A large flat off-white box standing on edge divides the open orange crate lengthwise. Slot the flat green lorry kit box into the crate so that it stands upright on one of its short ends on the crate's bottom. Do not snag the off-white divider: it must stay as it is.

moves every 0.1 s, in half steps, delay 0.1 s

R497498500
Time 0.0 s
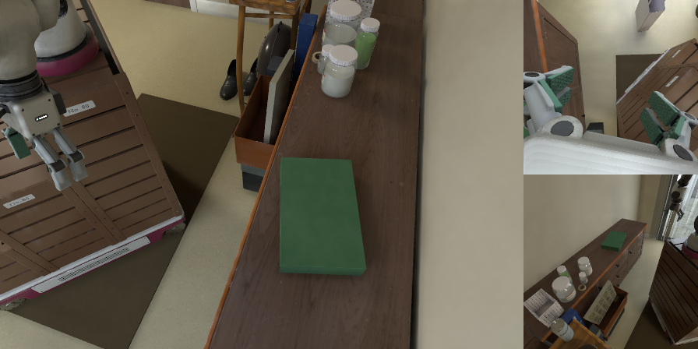C556 R409620333493597476418509557112

R510500500500494497500
R530504500499484494500
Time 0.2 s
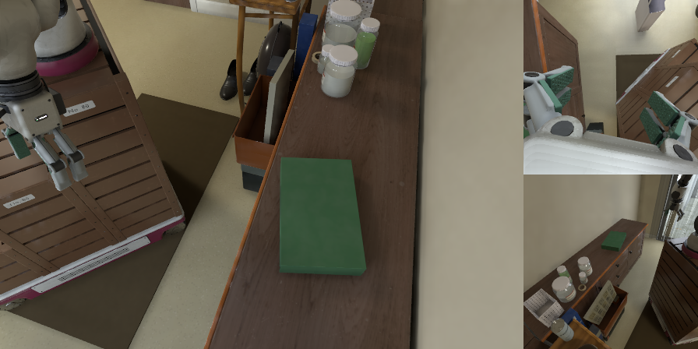C556 R410620333494597475418509556112

R553508502499474492500
R569512501500468490500
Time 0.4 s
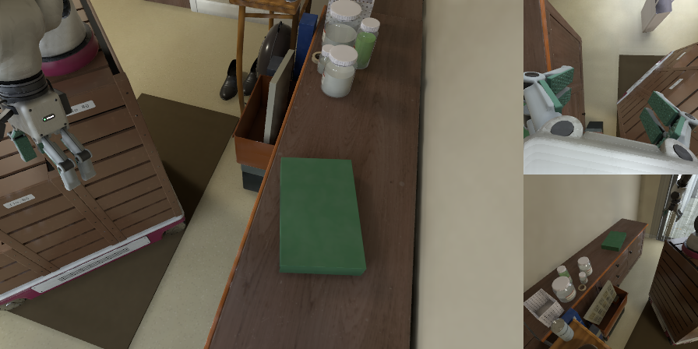C556 R413621333497597475415510551112

R579514501500462487500
R580516503500462487500
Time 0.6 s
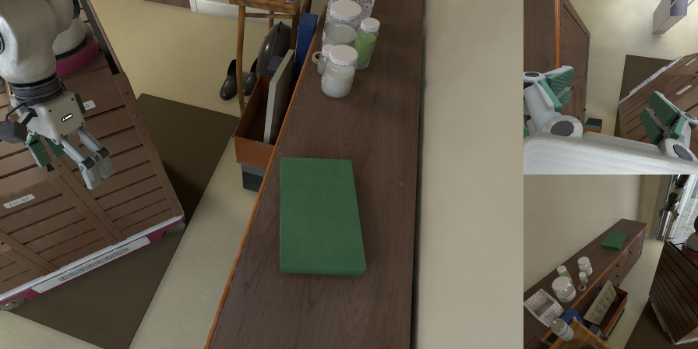C556 R423623333505597475408514538112

R581516505497462488500
R582516504495460486500
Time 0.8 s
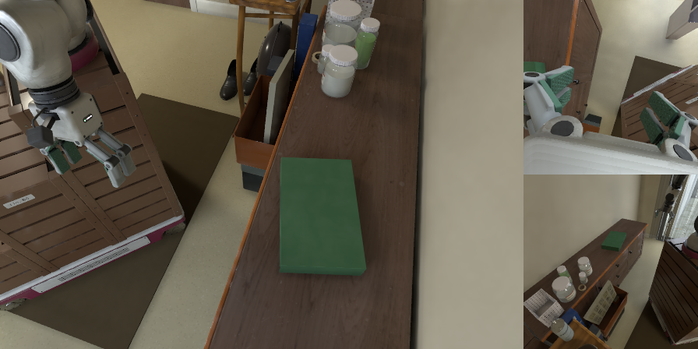C556 R432625334512596475405518525112

R584518505495460486500
R584520505494462488500
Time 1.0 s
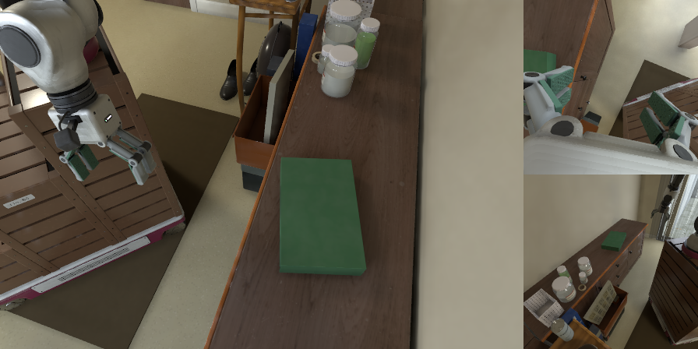C556 R440627334519595476403522511112

R584520505492462487500
R584522505490462487500
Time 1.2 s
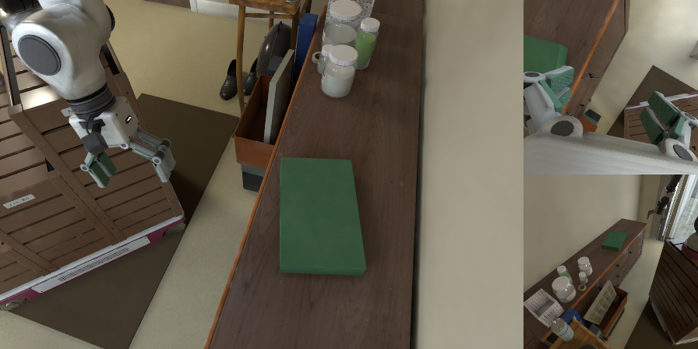C556 R449629334526594477403526498112

R582522507490462487500
R582522507488462489500
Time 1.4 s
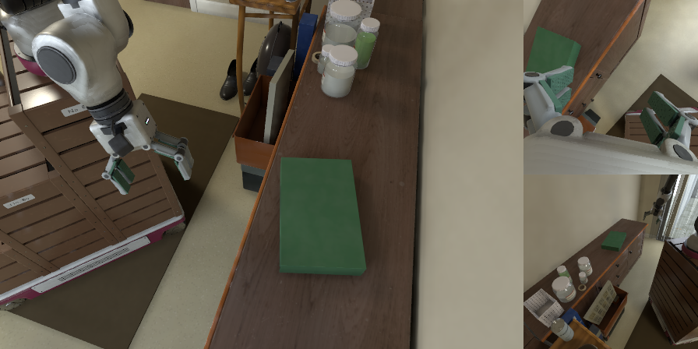C556 R455631334531592476405529487112

R581522505487462488500
R581524505487464488500
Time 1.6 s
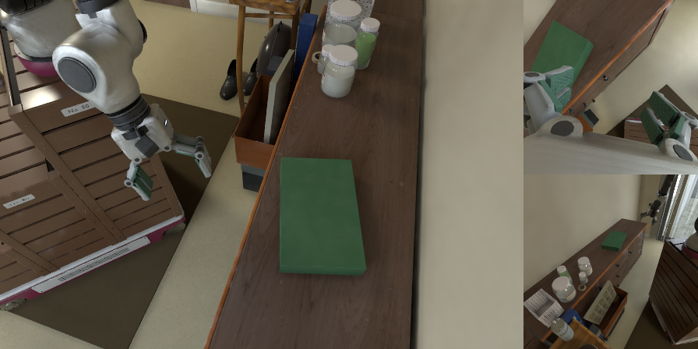C556 R466634335539589477410532470112

R580524507487464488500
R581524508485464486500
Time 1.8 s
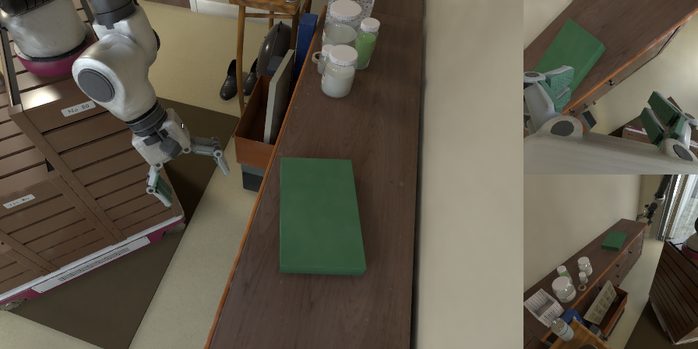C556 R474637336545587479416533458112

R580524510485464486500
R580524510485464486500
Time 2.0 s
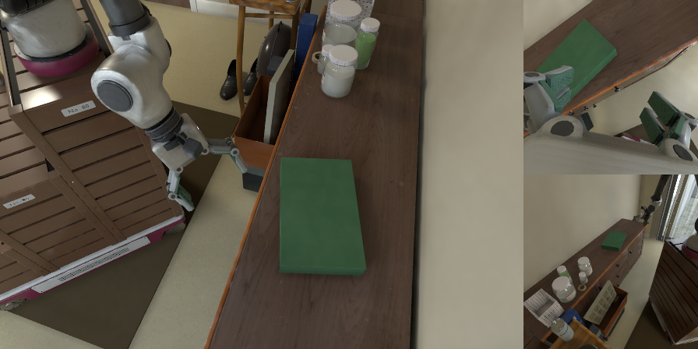C556 R481639336550584480421534449112

R580526510485464486500
R580526510484466485500
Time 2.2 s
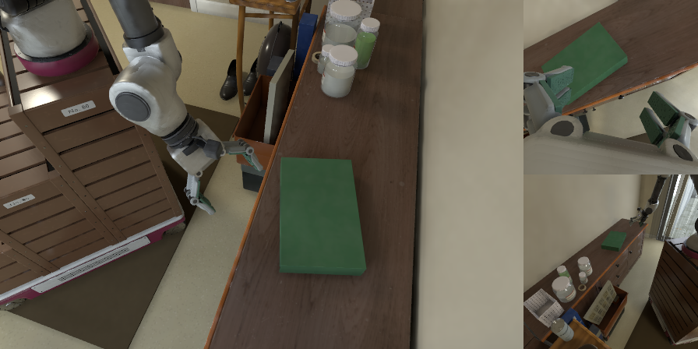C556 R489642337555581482430534438112

R578526509484466485500
R579524511482464487500
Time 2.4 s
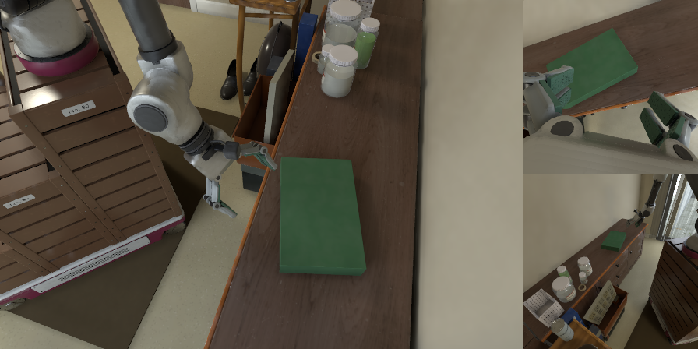C556 R500646338562577485442533426112

R579524511482464487500
R580524513482466487500
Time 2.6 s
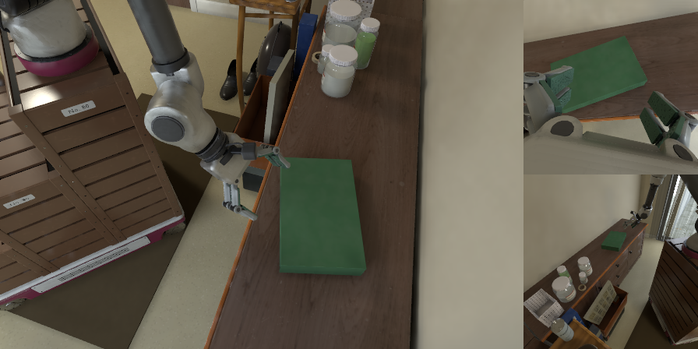C556 R508649340567573489453530417112

R580524513482466487500
R580524513482466487500
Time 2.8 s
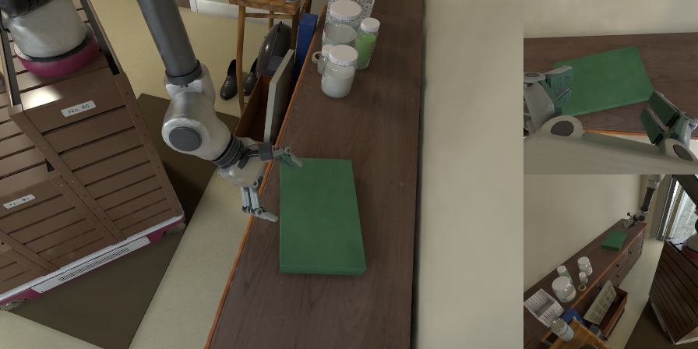C556 R516651341571570492464526410112

R579524511482466487500
R579524511482466487500
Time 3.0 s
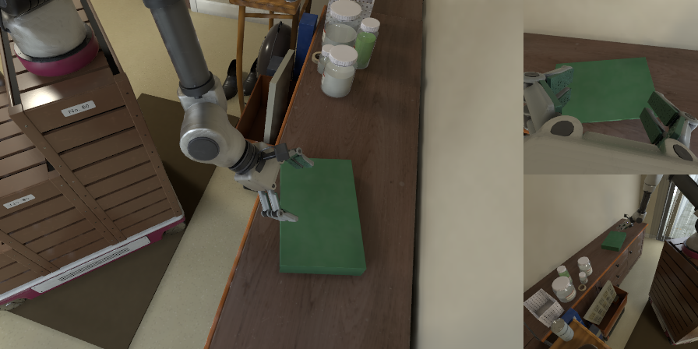C556 R525654342575567497476522405112

R579526511480466487500
R578528513480468487500
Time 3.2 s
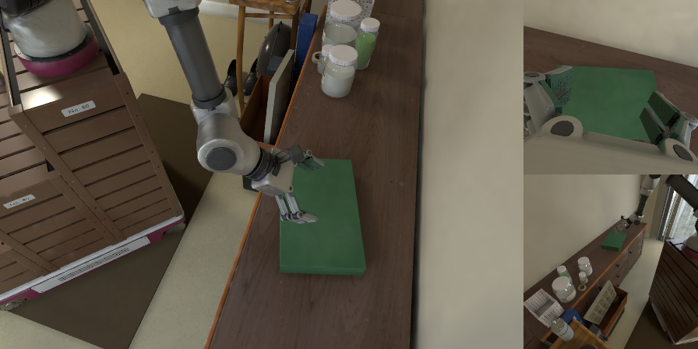C556 R533657343577563502489516402112

R576534515480468487500
R578540516480468487500
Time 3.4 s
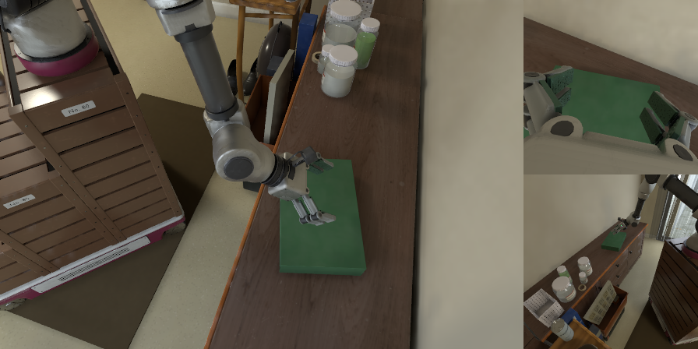C556 R539660344579561505497511401112

R565546514483474490500
R546544509489484494500
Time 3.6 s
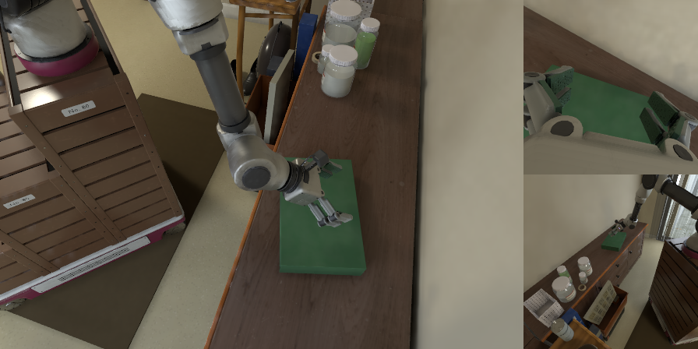C556 R549666346581558510511502401112

R524530505495492496500
R508512503
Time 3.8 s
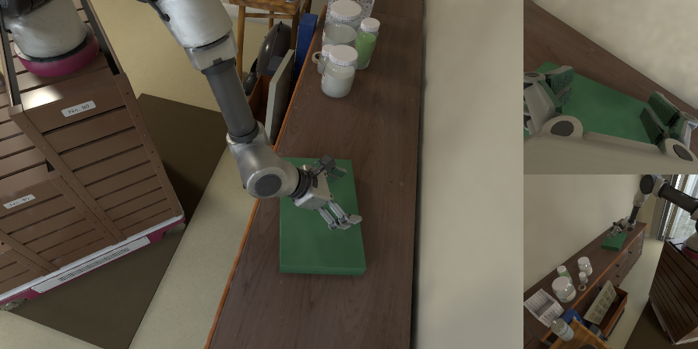C556 R552670347581558512514500401112

hold
hold
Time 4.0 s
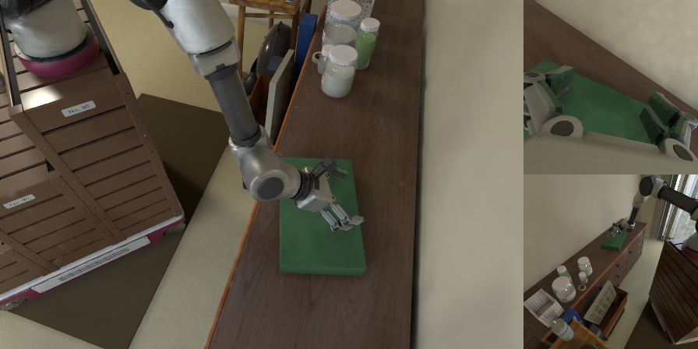C556 R552671347581557512514500401112

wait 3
R497494500
R497492500
hold
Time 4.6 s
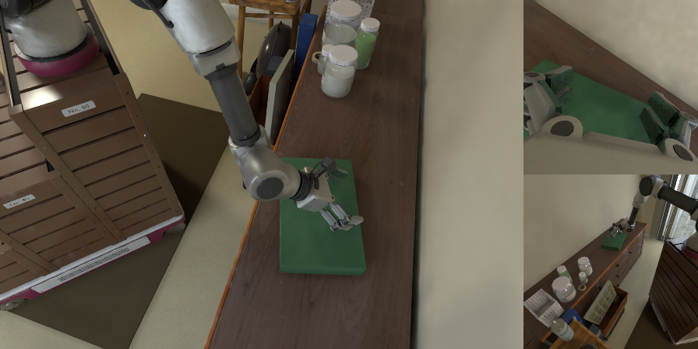C556 R552670347581557512514500401112

hold
hold
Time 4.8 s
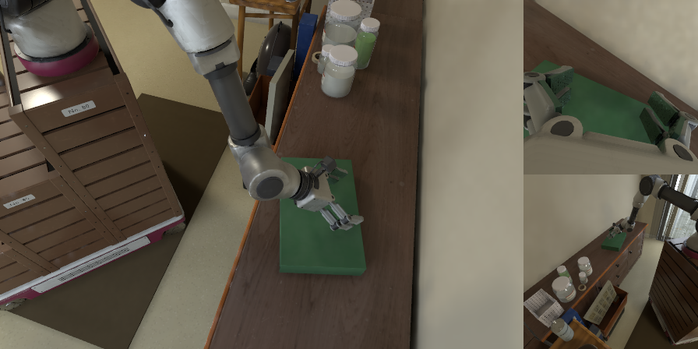C556 R552670347581557512514500401112

R497498500
R497504500
R497508500
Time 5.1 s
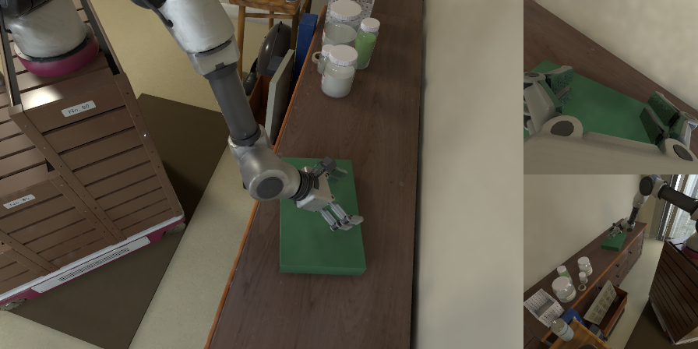C556 R552671347581557512514500401112

R499508502
R499506502
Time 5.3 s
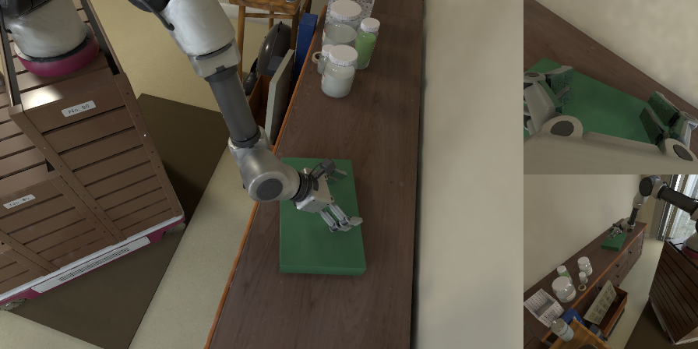C556 R552672347581557512514500401112

R499506502
R497508500
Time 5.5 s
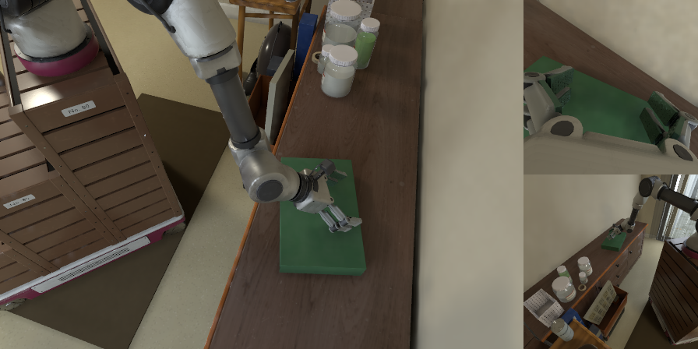C556 R552673347581557512514500401112

R497508500
R497508500
